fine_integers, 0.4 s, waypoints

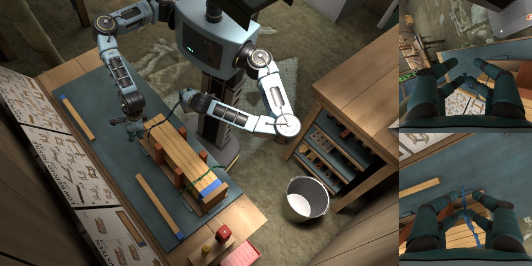R 499 -41 209, 11 -6 -99, -55 -83 -1, 23, tips 19 -20 131, 19 19 131, -19 8 128, -19 -8 128. L 262 41 274, -31 -59 -75, 39 64 -66, 26, tips 18 21 131, 19 -21 131, -19 -8 127, -19 8 128. Base. Camera 899 541 1414, -42 -27 -87, -62 79 5
49939,-4139,20918,29815,-8996,1897,2282,1878,-1987,13070,1857,1916,13076,-1857,805,12778,-1857,-833,12765,26213,4067,27420,-7290,-27047,10348,2567,1847,2091,13078,1857,-2096,13121,-1857,-848,12745,-1857,845,12755,0,0,0

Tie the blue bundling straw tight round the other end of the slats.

54099,-5814,22010,29309,-9833,5651,2317,1879,-2002,13075,1857,1880,13074,-1857,-432,12127,-1857,417,12108,26997,3549,24737,-7555,-27171,8954,2536,1846,2089,13075,1857,-2057,13106,-1857,437,12063,-1857,-437,12077,1,-1,4
